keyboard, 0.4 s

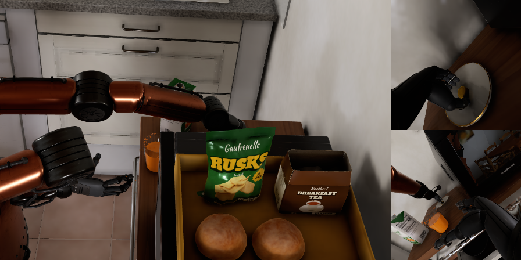R -106 1042 965, 54 10 84, 83 12 -55, 81, tips 13 -10 103, 18 89 104, 4 90 105, -11 90 102. L 266 1106 1071, 18 98 0, -98 18 -11, 41, tips 13 -12 104, 17 -65 105, 3 -66 105, -11 -66 102. Camera 2019, 6 68 73, 100 -9 0

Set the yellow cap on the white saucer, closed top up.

L> a2 r15 z3 thumb 0 -1 0
